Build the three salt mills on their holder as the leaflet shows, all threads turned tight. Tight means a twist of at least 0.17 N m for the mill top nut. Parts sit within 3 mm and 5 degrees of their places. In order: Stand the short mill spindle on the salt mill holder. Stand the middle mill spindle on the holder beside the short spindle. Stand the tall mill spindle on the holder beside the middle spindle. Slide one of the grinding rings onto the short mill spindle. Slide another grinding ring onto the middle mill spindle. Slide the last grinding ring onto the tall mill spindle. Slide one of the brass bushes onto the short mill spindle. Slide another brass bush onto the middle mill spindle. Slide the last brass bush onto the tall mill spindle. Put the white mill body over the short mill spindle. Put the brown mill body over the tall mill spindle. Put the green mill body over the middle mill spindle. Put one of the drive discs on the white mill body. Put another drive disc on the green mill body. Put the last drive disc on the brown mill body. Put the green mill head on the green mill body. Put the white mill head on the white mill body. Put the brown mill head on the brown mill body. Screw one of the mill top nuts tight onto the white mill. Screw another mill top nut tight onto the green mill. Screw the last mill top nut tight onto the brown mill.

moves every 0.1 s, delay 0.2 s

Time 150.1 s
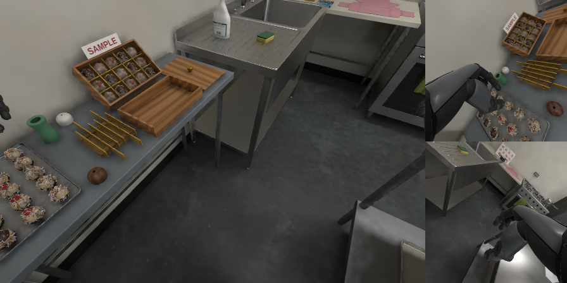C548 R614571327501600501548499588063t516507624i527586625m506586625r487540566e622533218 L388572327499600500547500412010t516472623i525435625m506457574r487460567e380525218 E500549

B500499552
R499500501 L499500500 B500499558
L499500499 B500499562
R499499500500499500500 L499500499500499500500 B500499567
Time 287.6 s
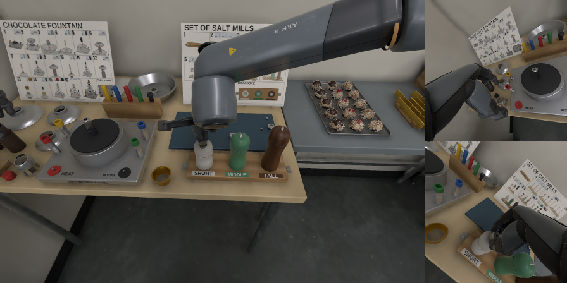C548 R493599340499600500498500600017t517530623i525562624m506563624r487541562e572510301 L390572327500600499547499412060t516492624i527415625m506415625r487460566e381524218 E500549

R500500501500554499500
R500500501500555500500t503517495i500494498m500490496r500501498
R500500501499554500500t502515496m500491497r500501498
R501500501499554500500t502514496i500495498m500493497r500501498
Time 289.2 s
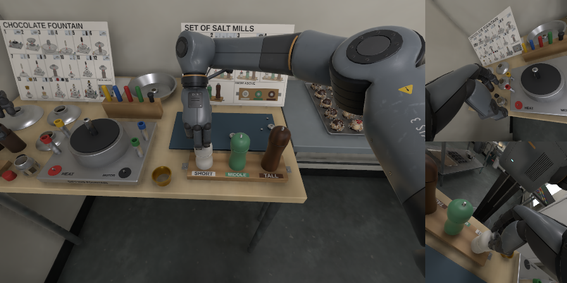C548 R493599340500600500492500400017t517529623i525562624m506563624r486543556e557535312 L390572327500600499547499412060t516492624i527415625m506415625r487460566e381524218 E500549

R501501499500553501500e547487485
R500501499500553501500
R500501499500554501500
R500500499500554500500
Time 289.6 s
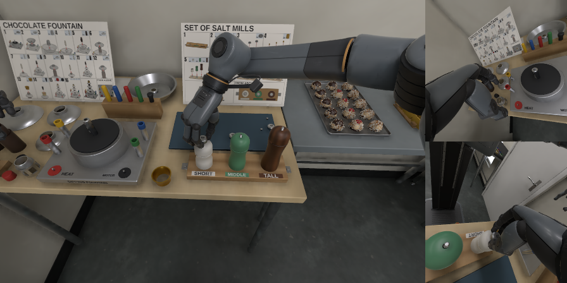C548 R493599340500600500423500436017t517529623i525562624m506563624r486543556e577532308 L390572327500600499547499412060t516492624i527415625m506415625r487460566e380524218 E500549

R500500499500553500500
R499500499501539501500
R500500499501517502500
R500500500501504501500
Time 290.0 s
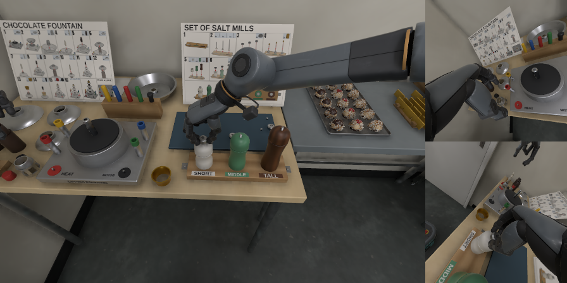C548 R493599340500600499401500513017t517529623i525562624m506563624r486543556e588520299 L390572327500600499547499412060t516492624i527415625m506415625r487460566e380524218 E500549

Rt501510497i500497499m500493497
Rt500508498i500498499m500494498
Rt500507498m500495498
Rt500504499i500499500m500497499
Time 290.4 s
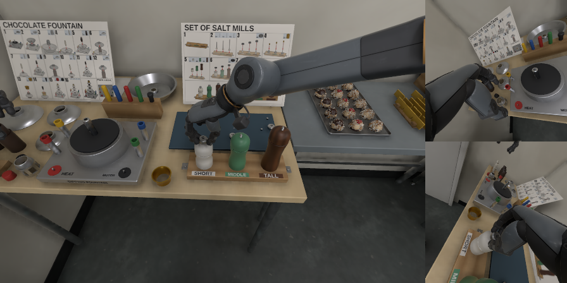C548 R493599340499600500404499528017t517529623i525563624m506563624r486543556e587515297 L390572327500600499547499412060t516492624i527415625m506415625r487460566e381524218 E500549

Rt500501500i500500501m500499500
Rt500499500i500501500m500501500
R500500500500499500500t500499500i500502500m500502500
R500500500500485499500t500498500i500502500m500502500
R501500500500465499500t500497500i500503500m500503500
R501501501500452500500t500495500i500505500m500505500r500499504 L500500500
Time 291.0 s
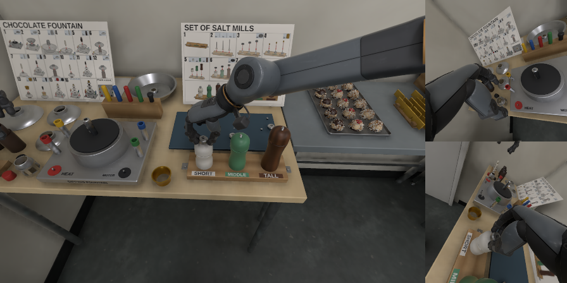C548 R493599340499600500404499527021t517527624i525564624m506565625r486543556e588516297 L390572327500600499547499412060t516492624i527415625m506415625r487460566e381524218 E500549

R501501502500447501500t500497500r500499505e478530521
R500500501500446500500r500499505
R499500500500446500500r500499505
R498500500500446500500i500501500r500499505
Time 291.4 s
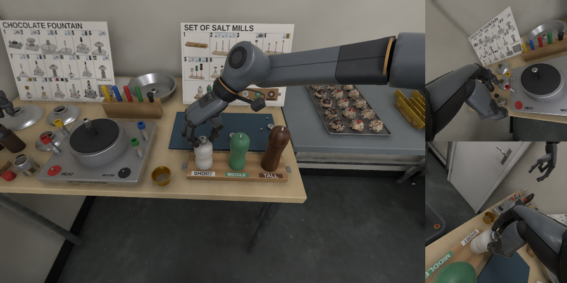C548 R493599340499600500407499464030t517523624i526569624m506569625r487542560e584529304 L390572327500600499547499412060t516492624i527415625m506415625r487460566e380524218 E500549

R499500500500446499500r500499504
R499499501501446499500
R500500501501446499500r500500501
R500500500501446499500
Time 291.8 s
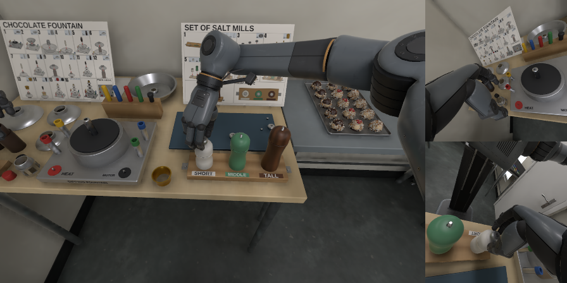C548 R493599340498600500462499408031t517523624i526570624m506570625r487540566e566536311 L390572327500600499547499412060t516492624i527415625m506415625r487460566e381524218 E500549

R499499500501446499500
R499499500502446499500e469483494
R499499500502446499500
R499499500502446499500e481472491
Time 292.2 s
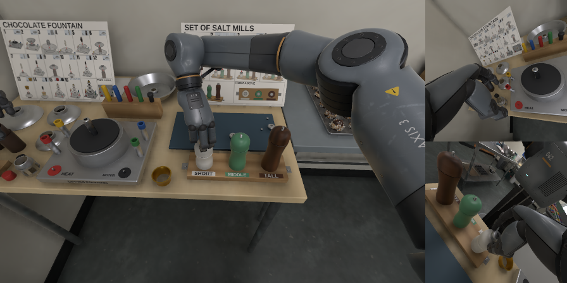C548 R493599340498600499541500409031t517523624i526570624m506570625r487540566e548536312 L390572327500600499547499412060t516492624i527415625m506415625r487460566e381524218 E500549

R499499500502446499500
R499499500501447499500e497470490
R499499500501447499500
R500499500501447500500
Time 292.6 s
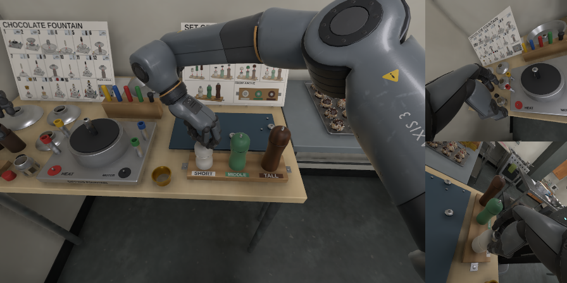C548 R493599340499600500594501467031t517523624i526570624m506570625r487540566e540524308 L390572327500600499547499412060t516492624i527415625m506415625r487460566e381524218 E500549

R500499499501447500500
R500499499501447500500
R499499499500447500500
R500499499500447500500
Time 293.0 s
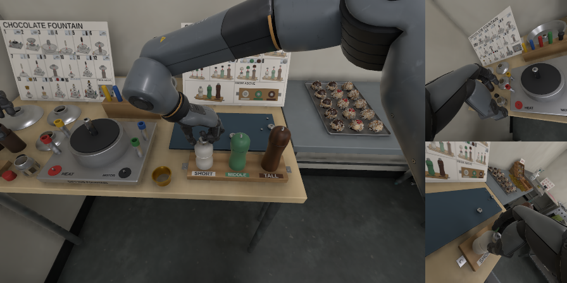C548 R493599341499600500589500545031t517523624i526570624m506570625r487540566e546513305 L390572327500600499547499412060t516492624i527415625m506415625r487460566e381524218 E500549

R501499499501447500500
R500500498500447501500
R501500498500447501500
R502500500500450501500
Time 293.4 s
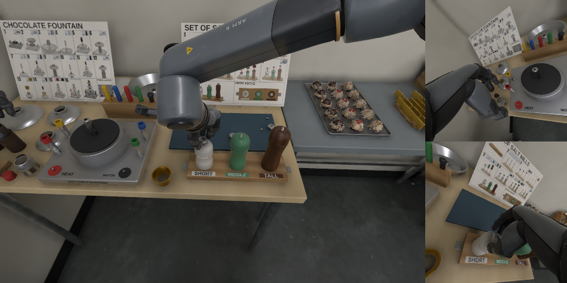C548 R492599340500600500529500596031t517523624i526570624m506570625r487540566e561507301 L390572327501600499547499412060t516492624i527415625m506415625r487460566e381524218 E500549

R502500500500456501500
R501501500500462501500
R501501501500477501500
R501500502
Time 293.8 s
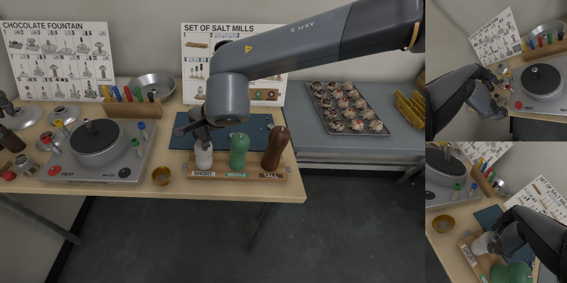C548 R492599339500600500456500590031t517523624i526570624m506570625r487540566e581511298 L390572327500600499547499412060t516492624i527415625m506415625r487460566e380524218 E500549

hold
R500500500499500500500
hold
hold
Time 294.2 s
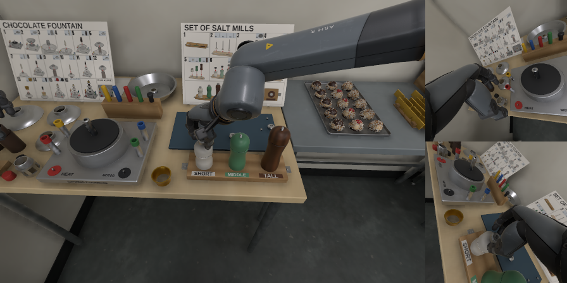C548 R493599339499600501438499578031t517523624i526570624m506570625r487540566e586514297 L390572327500600499547499412060t516492624i527415625m506415625r487460566e381524218 E500549

Rt500503500i500498500m500497500
R501501501t500505500i500496500m500494500
Rt500505500
Rt500505500i500496500m500494500
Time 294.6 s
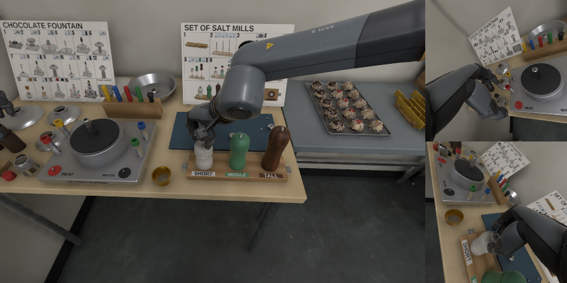C548 R493599339499600500438500578031t517523624i526570624m506570625r487540566e586514297 L390572327500600499547499412060t516492624i527415625m506415625r487460566e381524218 E500549

R500500500500501500500t500499500i500496500
Ri500496500
Rt500505499i500499500m500497499
R500500499500503500500t501514497i500497499m500495497r500500497
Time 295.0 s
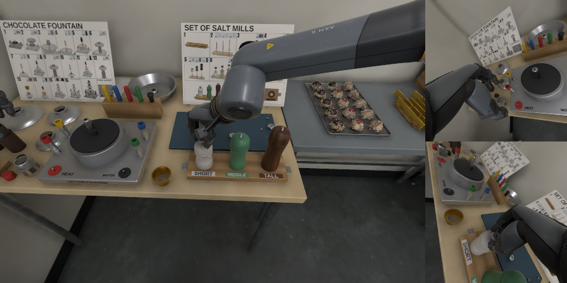C548 R493599340499600500438500579021t517527624i525565624m506563625r487540566e586514297 L390572327500600499547499412060t516492624i527415625m506415625r487460566e381524218 E500549

R500500499500518500500t501517495i500496498m500493496
R499500500500535500500t501514496i500495498m500493497r500500497
R498499501500545499500t502514496i500494498m500491497r500500497
R497499502500550499500t502515496i499493498r500500497
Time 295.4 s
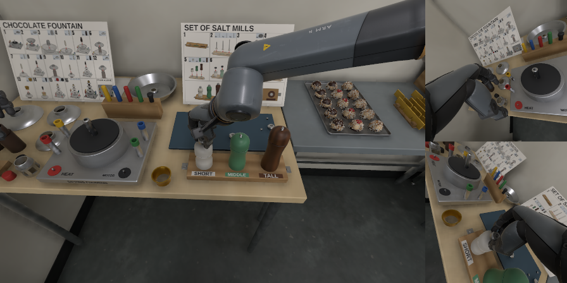C548 R493600339499600500448500585017t516529623i525564624m506562624r487540564e583512297 L390572327500600499547499412060t516492624i527415625m506415625r487460566e380524218 E500549

R498499502500553499500t503517495i499492498m500490496r500500497
R499499502500554499500t503518495r500500497
R499499501500554499500t503517495i500494498
R499500501500554499500t503516496m500491497r500501497
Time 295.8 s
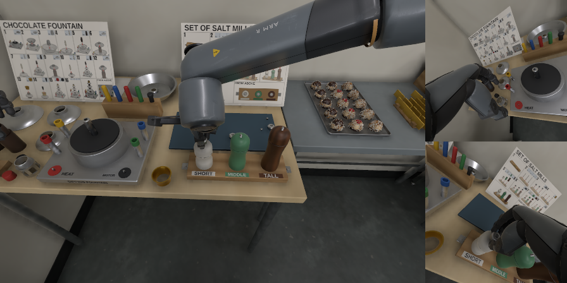C548 R493600340499600500517501599017t516529623i525562624m506561624r487540561e566509302 L390572327500600499547499412060t516492624i527415625m506415625r487460566e381524218 E500549

R499500501500555500500t503515496i500495499m500492497
R500500501500555500500t503514496m500493497e468519506
R500500501500554500500i500496499r500501499
R500500501499554500500t503512497m500494498
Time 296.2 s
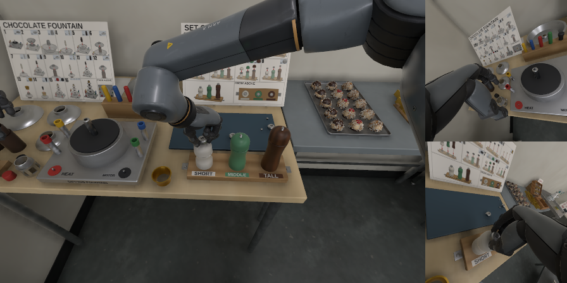C548 R493599340499600500583500555017t516529623i525563624m506562625r487541557e550515306 L390572327500600499547499412060t516492624i527415625m506415625r487460566e381524218 E500549

R501501501499554500500r500501499e485523506
R501501502499554500500t502511498
R501500501500554500500i500496499m500493497
R502501501500554501500t502510497
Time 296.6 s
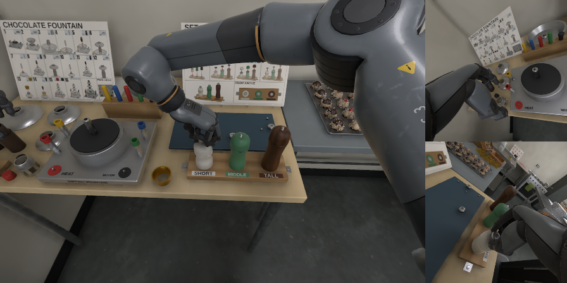C548 R493599340500600500597500478017t517529623i525563624m506562625r486542556e541524308 L390572327500600499547499412060t516492624i527415625m506415625r487460566e381524218 E500549

R502501501500554501500t502510497 L501500501
R502501501500555501500t502509497i500497499m500495498
R502501501500555501500t502509498
R502501500499554501500t502510498i500496499m500493498e541501501
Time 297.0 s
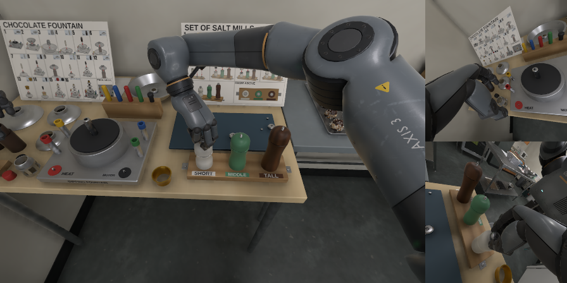C548 R493599340500600501552501414017t517529624i525563624m506562624r486543556e545533311 L390572327500600499547499412060t516492624i527415625m506415625r487460566e381524218 E500549

R502501500499554501500t502512497i500495499
R502501500500555501500t502513496m500492497
R502501500500555501500t502512497
R501501501499554501500m500494498
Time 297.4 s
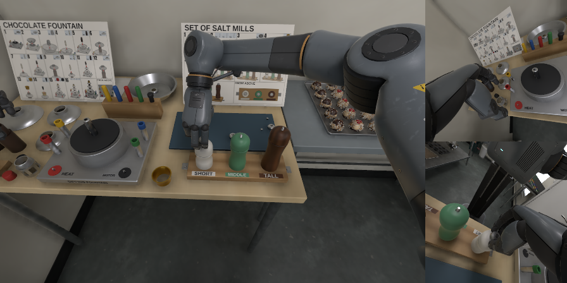C548 R493599340500600501474501403017t517529624i525563624m506562625r486543556e561534312 L390572327500600499547499412060t516492624i527415625m506415625r487460566e381524218 E500549

R501501501499554501500
R501501500500555501500t502510497m500493497e538478478
R501501500500555500500i500496499m500494498
R500500500500554500500m500493498
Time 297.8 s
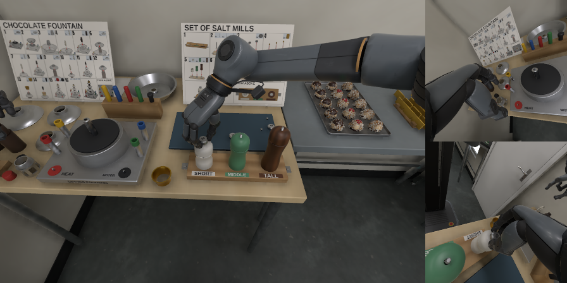C548 R493599340500600500412500452017t517529623i525563624m506562625r486543556e581530306 L390572327500600499547499412060t516492624i527415625m506415625r487460566e381524218 E500549

R500500500501540501500
R501500500501519502500t502512497i500495498m500493497
hold
R500500501 L500500500
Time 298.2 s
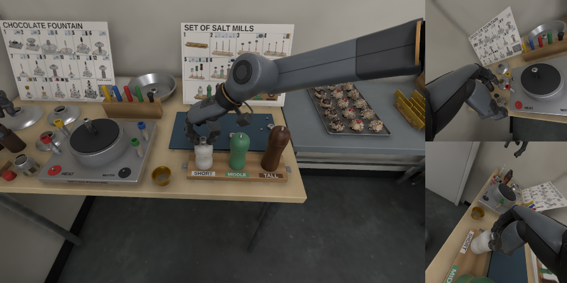C548 R493599340500600500403500523017t517529623i525563624m506562625r486543556e587516298 L390572327500600499547499412060t516492624i527415625m506415625r487460566e381524219 E500549

hold
Rt502514496m500492497
Rt502513497m500493498
Rt501506499i500498500m500497499
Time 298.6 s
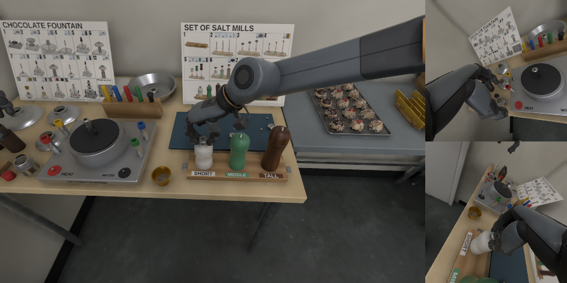C548 R493600340499600500404499527017t517529623i525563624m506561624r486543556e587515297 L389572327500600499547499412060t516492624i527415625m506415625r487460566e381524218 E500549

Rt500499500i500501500m500501500
R500499500500499500500t500499500i500501500
Rt500498500i500502500m500502500
R500500500500484499500t500498500i500502500m500502500
R501501500500463499500t500496500i500504500m500504500
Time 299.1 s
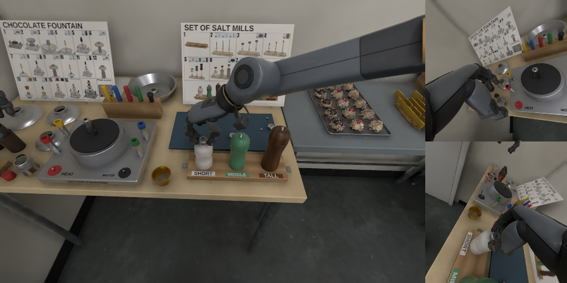C548 R493599340499600501404499527020t517527624i525564624m506563625r486543556e587515297 L389572327500600499547499412060t516492624i527415625m506415625r487460566e381524218 E500549

R502501501499451500500t500496500i500504500m500507500r500499505
R501501502499447500500
R500500501500446500500t500499500r500499505 L500500501
R500500500500446500500i500501501r500499505e457514519
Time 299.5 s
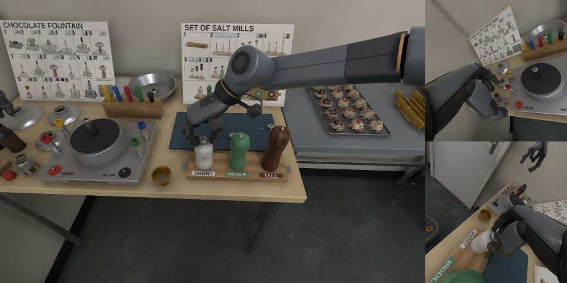C548 R493599340500600500402500481027t517524624i525568624m506567625r487542557e587526302 L389572327500600499547499412060t516492624i527415625m506415625r487460566e381524218 E500549

R499500500500446500500r500499505
R498500500500446499500i500501500r500499504 L500500499
R499500500500446499500
R500500501501446499500r500500501
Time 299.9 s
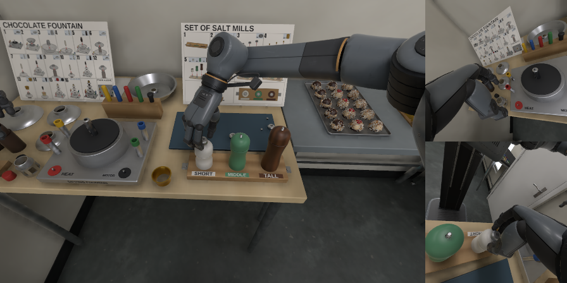C548 R494599340498600500446499416031t517523624i526570625m506571625r487541564e570534310 L390572327500600499547499412060t516492624i527415625m506415625r487460566e381524218 E500549

R500499500501446499500r500500501
R499499500501446499500
R499499500501447499500
R499499500502447499500e478479493
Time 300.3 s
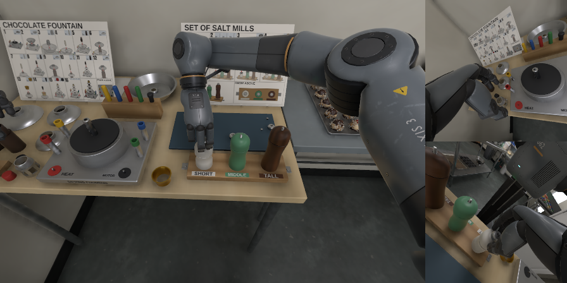C548 R494600340498600500524500403032t517523624i526571624m506571625r487540566e551536312 L390572327500600499547499412060t516492624i527415625m506415625r487460566e381524218 E500549

R499499500502446499500
R499499500501446499500 L501499500
R499499500501446499500
R499499500501446500500
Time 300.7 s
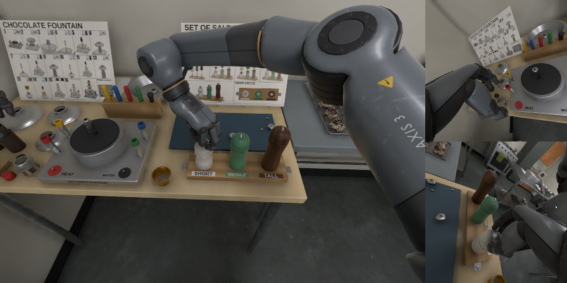C548 R493600340499600500587501450032t517523624i526571624m506571625r487540567e541528309 L390572327500600499547499412060t516492624i527415625m506415625r487460566e381524218 E500549

R499499500501447500500
R500499499501447500500
R500499499501447500500e526476491
R500499499500447500500
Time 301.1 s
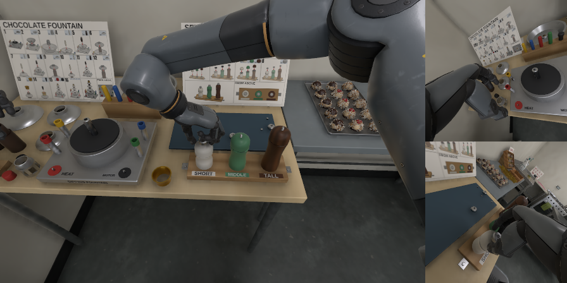C548 R493600341499600500596501529032t517523624i526571624m506571625r487540567e545518306 L390572327500600499547499412060t516492624i527415625m506415625r487460566e381524218 E500549

R500499499500447500500
R501500499500447500500
R501500499500447500500e546496490
R501500499500448501500
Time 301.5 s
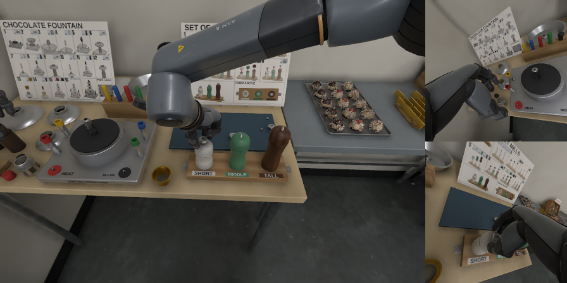C548 R493599340500600500545500589032t517523624i526571624m506571625r487540567e559509303 L390572327500600499547499412060t516492624i527415625m506415625r487460566e381524218 E500549

R502500499500451501500
R502501499500456501500e535508491 L499500499
R501501500500463501500
R500499502500479501500
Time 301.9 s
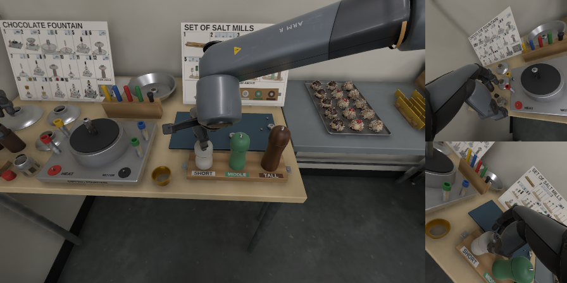C548 R493599340500600500469500595032t517523624i526571624m506571625r487540567e578510299 L390572327500600499547499412060t516492624i527415625m506415625r487460566e381524218 E500549

hold
R500500501499500501500 L500500500
hold
hold
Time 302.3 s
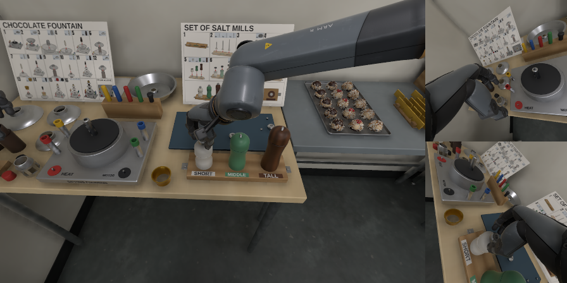C548 R493599340500600501438499578032t517523624i526571624m506571625r487540567e585513297 L389572326500600499547499412060t516492624i527415625m506415625r487460566e381524218 E500549

R501501500t500504500i500497500m500496500 L513504503501501496500t500498500i500502500m500502500
Rt500505500i500496500m500494500 L526509506503502491500
Rt500505500i500496500 L537514509504504487500t501492500i500504500m500504500r500500498
R500501500500501500500t500504500i500496500m500494500 L545517511505505484500t501500500i500501500m500501500r500500501
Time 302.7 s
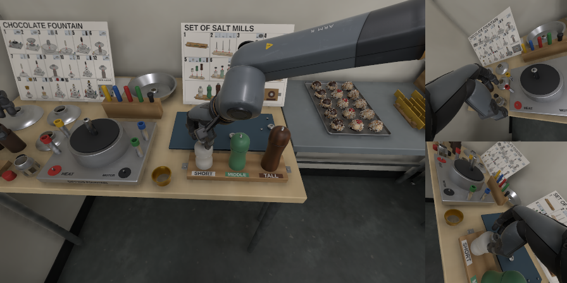C548 R493599340499600500438499578030t517523624i526570624m506570625r487540567e585513297 L392573327503600500547499412060t516492624i527416625m506415625r487460566e381524219 E500549

Rt500499500i500496500 L548519512505504483500t500500499r500500501
Ri500496500 L548519512505504482500t500502500i500499500m500499500
Rt501508498i500498499m500497498r500500499 L549519512505505482500
R500500500499503500500t501514496i500497498m500495497r500500497 L549518512506505482500
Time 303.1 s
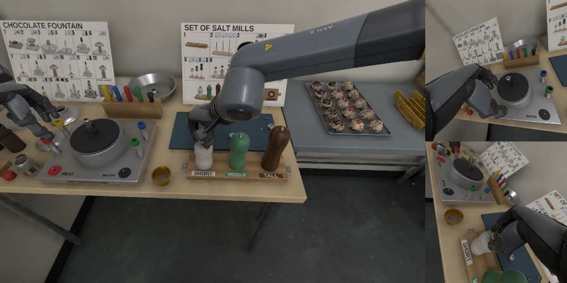C548 R493600340499600500438499579021t517527624i525565624m506563625r487540567e585513297 L411579332524597506541495409055t517489624i527418625m506418625r487460567e379524223 E500549

R500500500499519500500t501511497i500499499m500497498e491499504 L548518511506504483500
R499500500500535500500t501511497i500497499m500495498r500500497 L546518511505504483500
R498499501500544500500t501514496i500495499m500492497r500500497 L545518511505504483500
R497499501500549499500t502518495i499492498m500490496r500500497 L546519511505504482500
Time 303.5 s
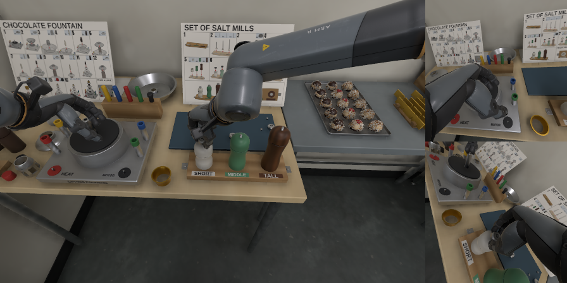C548 R493600339499600499448500586018t517529623i525563624m506563624r487540564e583513298 L432587337549587510533492406055t517489624i527418625m506417625r487460567e377525232 E500549

R498499501500550499500t503520494i499492498m500489496r500500497 L549520512506504482500
R499500501500550500500t503522493i499492497m500489495r500500497 L549520513506504483500
R499500501500545500500t503520494i499493498m500489496e460503507 L544519508505504484500
R499500501499539499500t503519494m500490496r500501498 L538518503504504487500
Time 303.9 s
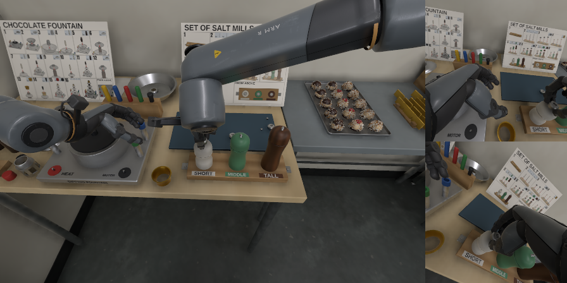C548 R493600340499600500515500599017t516530623i525562624m506563624r487540561e568511302 L454595342570571513526492404055t517489624i527418625m506417625r487460567e376529247 E500549

R499500501499536499500t504518494i500495498r500501498 L532517500503503489500e501529523
R499500501500536500500t504517495m500491496e473508504 L524518490502501492500
R499500501500538500500t504516496m500491497r500501499 L516519478502500495500
R499500500499542500500i500496499m500492497 L512521475501500497500
